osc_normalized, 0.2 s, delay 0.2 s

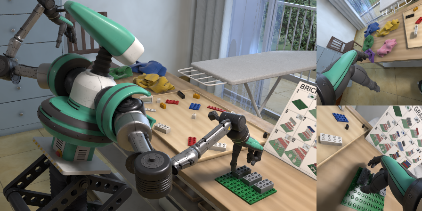R 415 -439 48, 0 1 -100, 100 -2 0, 73, tips 15 3 124, 24 90 125, 7 91 125, -10 40 66, -22 39 60. L 196 471 289, -2 0 -100, -90 -43 2, 96, tips 15 12 123, 21 -106 124, 4 -106 125, -13 -107 122, -28 -104 102. Base. Camera -512 -1130 719, 57 72 -39, 80 -60 5

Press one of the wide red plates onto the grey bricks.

[0.000, 0.000, 0.000, 0.000, 0.000, 0.000, -0.52, 0.000, 0.000, 0.000, 0.000, 0.007, 0.000, 0.000, -0.007, 0.000, 0.000, 0.000, 0.000, 0.000, 0.000, 0.000, 0.000, 0.000, 0.000, 0.000, 0.000, 0.000, -1.00, 0.000, 0.000, 0.000, 0.000, 0.000, 0.000, 0.000, 0.000, 0.000, 0.000, 0.000, 0.000, 0.000, 0.000, 0.000, 0.000, 0.000, 0.000]
